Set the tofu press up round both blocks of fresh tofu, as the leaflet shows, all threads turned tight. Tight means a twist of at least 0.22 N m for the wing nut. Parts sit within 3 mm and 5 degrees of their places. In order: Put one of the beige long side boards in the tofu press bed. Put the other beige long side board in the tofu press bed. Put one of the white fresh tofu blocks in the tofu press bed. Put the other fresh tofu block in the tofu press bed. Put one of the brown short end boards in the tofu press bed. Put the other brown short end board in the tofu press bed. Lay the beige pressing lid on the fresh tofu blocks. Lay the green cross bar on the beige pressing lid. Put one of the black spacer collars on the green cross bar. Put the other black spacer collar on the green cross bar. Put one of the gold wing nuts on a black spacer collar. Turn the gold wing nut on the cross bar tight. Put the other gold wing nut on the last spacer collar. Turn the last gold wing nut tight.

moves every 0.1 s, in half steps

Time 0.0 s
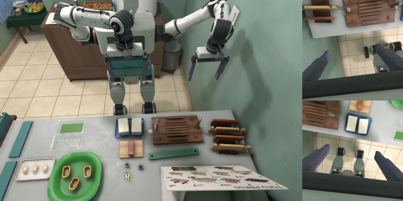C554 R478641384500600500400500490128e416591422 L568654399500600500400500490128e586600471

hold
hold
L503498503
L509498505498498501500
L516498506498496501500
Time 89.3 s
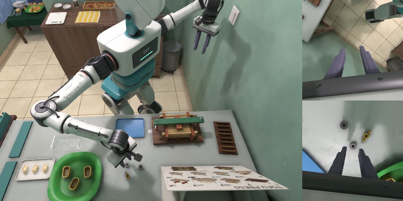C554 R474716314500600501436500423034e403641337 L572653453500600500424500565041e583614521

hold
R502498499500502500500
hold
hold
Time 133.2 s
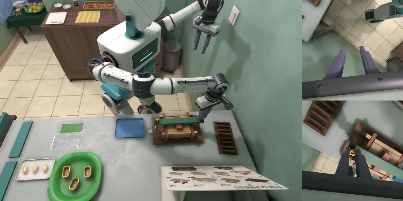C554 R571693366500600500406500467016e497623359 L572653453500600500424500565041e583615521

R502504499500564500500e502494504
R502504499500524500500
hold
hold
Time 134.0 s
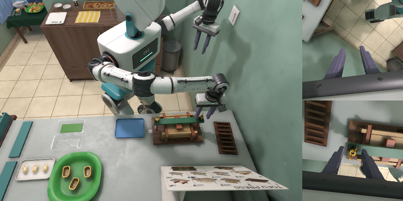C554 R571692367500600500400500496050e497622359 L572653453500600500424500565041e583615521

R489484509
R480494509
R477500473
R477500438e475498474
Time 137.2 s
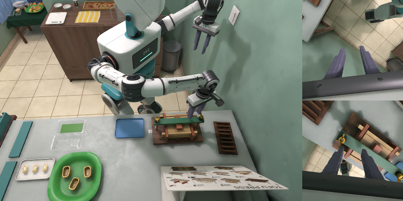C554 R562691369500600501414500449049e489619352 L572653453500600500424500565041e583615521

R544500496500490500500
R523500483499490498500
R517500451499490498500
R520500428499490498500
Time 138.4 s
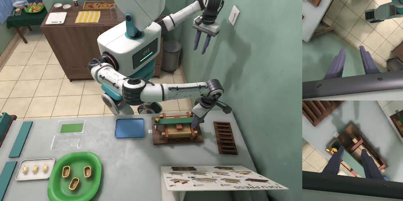C554 R562691358500600500427500431050e487622350 L572653453500600500424500565041e583615521

R479500551500488500500
R501498522501488502500
R529500516501490502500
R548502520502490499500
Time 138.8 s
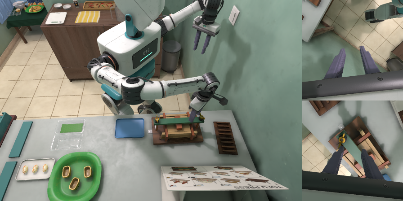C554 R562691366499600500434500425049e489621351 L572653453500600500424500565041e583615521

R543502507500490500500
R526500490500490500500
R532500459499490498500e522510519
R543500439499490498500e533516531
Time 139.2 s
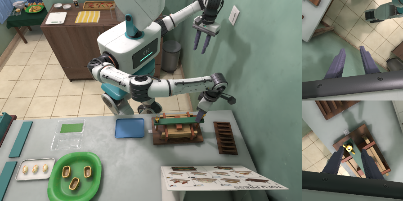C554 R570691364499600500440500420050e495624356 L572653453500600500424500565041e583615521

R533502455e526516524
R512502484
hold
hold
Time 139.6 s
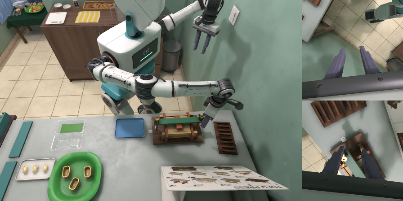C554 R574691358500600501442500419050e499626360 L572653453500600500424500565041e583615521

R498500496500496500500
R494500492500492500500
R477500477500490500500
R459500468500488500500
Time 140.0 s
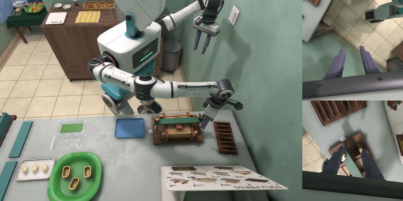C554 R572691356500600501446500416050e497626357 L572653453500600500424500565041e583615521

R465500480500490500500
R476500506500490500500
R469500533500490500500
R456500553501488502500e464478479
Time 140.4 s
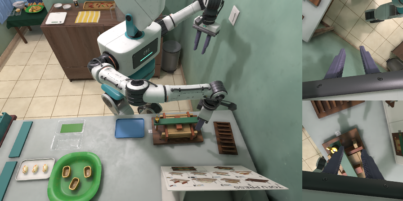C554 R565691356500600500452500412050e490624350 L572653453500600500424500565041e583615521

R465498540501488502500
R494498520500490500500
R523500523501490502500
R541502534503490501500
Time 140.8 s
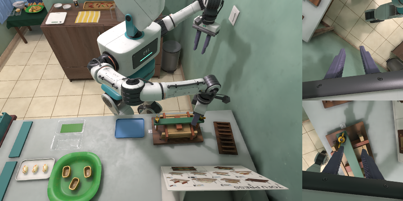C554 R562691363500600500460500408049e489622351 L572653453500600500424500565041e583615521

R539502524502490499500
R530500500500488500500
R541500473499490498500
R557500457499492498500
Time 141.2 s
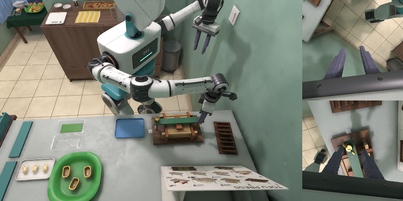C554 R570691363499600500467500405050e496625357 L572653453500600500424500565041e583615521

R545502464499492498500
R519502483500490500500
R503498501
R497500517
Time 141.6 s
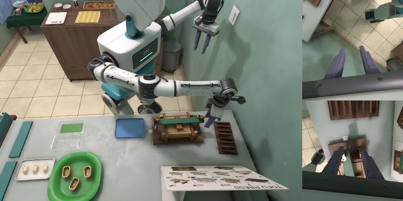C554 R576691359499600501473501404050e502629363 L572653453500600500424500565041e583615521

R483500531
R468500541e467474469
R472508530
R488518512500500500500
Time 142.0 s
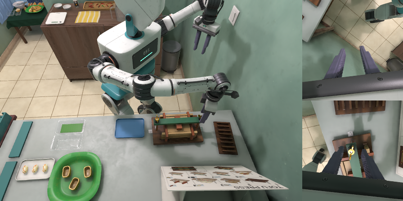C554 R571692366500600500473500404050e497625358 L572653453500600500424500565041e583615521

R499516503
R500506500
hold
R500500500500500500460
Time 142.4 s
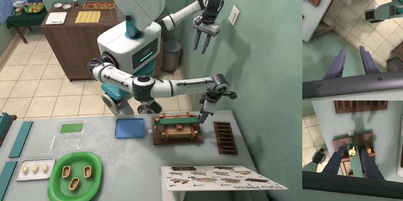C554 R571694367500600500473500404050e497626357 L572653453500600500424500565041e583615521

R500502500500500500460
R500502500500500500460
R500500500
hold
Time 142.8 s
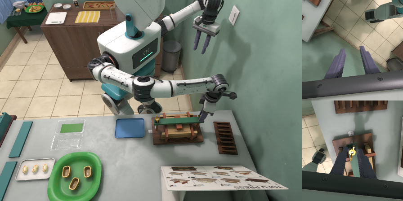C554 R571694367500600500473500404019e497626357 L572653453500600500424500565041e583615521

R500500500500500500471
hold
hold
R499500498500516500500
R499500498500560500500
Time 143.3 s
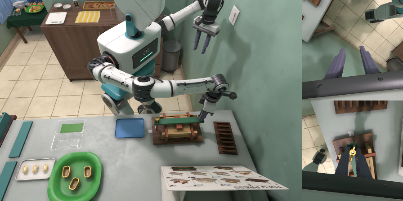C554 R571694367500600500469500405017e497626357 L572653453500600500424500565041e583615521

R499500498500596500500e499490503
R499500498500608500500
R499500498500594500500
R499500498500552500500
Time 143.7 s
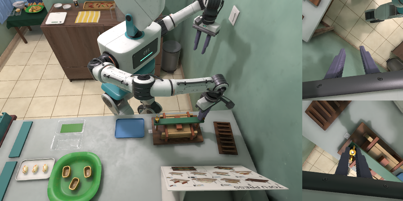C554 R571694367500600500414500448017e497624358 L572653453500600500424500565041e583615521

hold
R499500498
hold
R499500498500514500500
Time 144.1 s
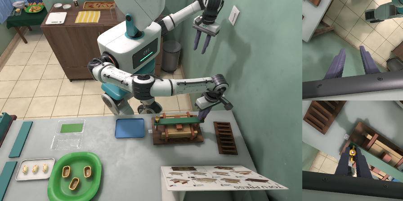C554 R571694367500600501411500454017e496624357 L572653453500600500424500565041e583615521

R499500498500546500500e502490505
R499500498499574503500
R498500501499584503500
R498500501500584500500e500488504
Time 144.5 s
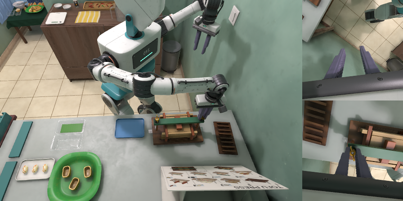C554 R571694367499600500400499499016e497623359 L572653453500600500424500565041e583615521

R500500500500584500500
R500500500500572500500
R500500500500542500500
hold
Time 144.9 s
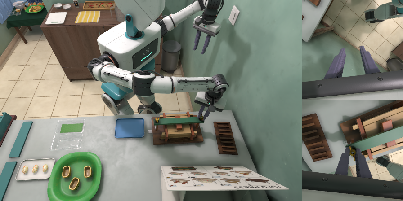C554 R571694367500600501410499543016e497621359 L572653453500600500424500565041e583615521

hold
R500500500500506500515
hold
hold
hold
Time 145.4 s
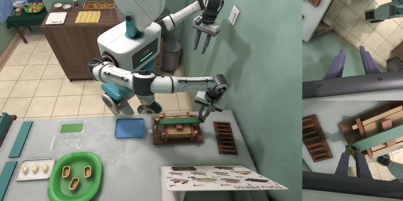C554 R571694367499600501410499544024e497622360 L572653453500600500424500565041e583615521

hold
hold
R500498500
R499476498
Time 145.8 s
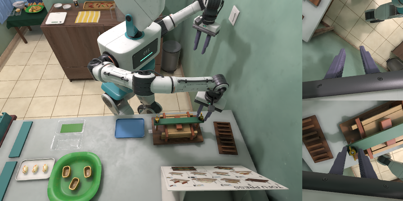C554 R571694367499600501411499546032e497621360 L572653453500600500424500565041e583615521

R497450499500500500540
R481430502500500500540e478458501
R458422503500500500540
R440418503500500500540
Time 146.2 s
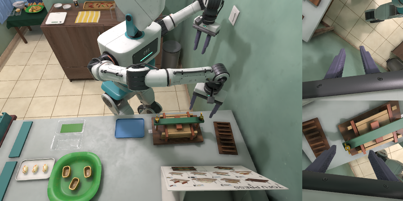C554 R565678367500600500411500546102e492613359 L572653453500600500424500565041e583615521

R434418503500500500536
R434422503
R435428502e442458488
R444438503e452464495
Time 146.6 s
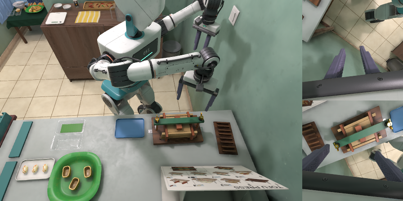C554 R551662367501600500411501546128e478603354 L572653453500600500424500565041e583615521

R455452502
R475472502
R491490500
hold
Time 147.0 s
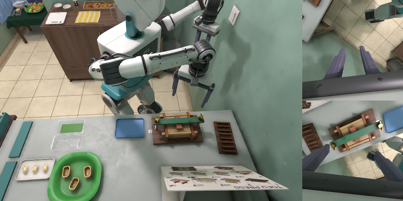C554 R546656368500600500411500546128e473600354 L572653453500600500424500565041e583615521

hold
hold
hold
hold
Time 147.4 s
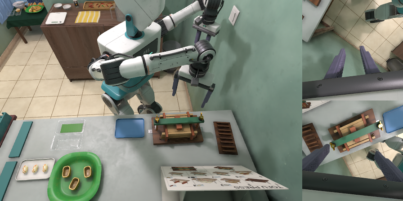C554 R546656368500600500411500546128e473600354 L572653453500600500424500565041e583615521

hold
hold
hold
hold
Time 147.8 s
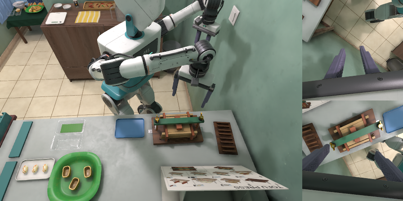C554 R546656368500600500411500546128e473600354 L572653453500600500424500565041e583615521

done
